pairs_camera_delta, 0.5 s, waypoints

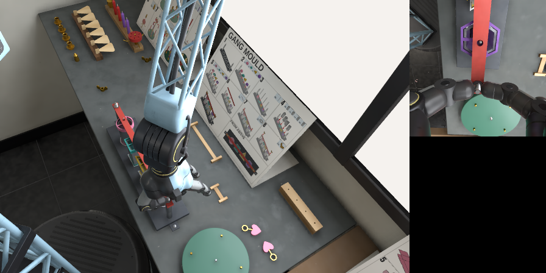R -95 163 832, -5 57 82, 86 -39 33, 7, tips 0 -17 158, 30 101 174, 0 14 160, -30 101 174. Camera 905, 6 -57 -82

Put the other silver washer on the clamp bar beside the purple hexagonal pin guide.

position x=+0 y=+1 z=+1 grip=+1 thumb thumb_x=+0 thumb_y=-1 thumb_z=+0 index index_x=+0 index_y=+0 index_z=+0 middle middle_x=+0 middle_y=+1 middle_z=+0 ring ring_x=+0 ring_y=+0 ring_z=+0
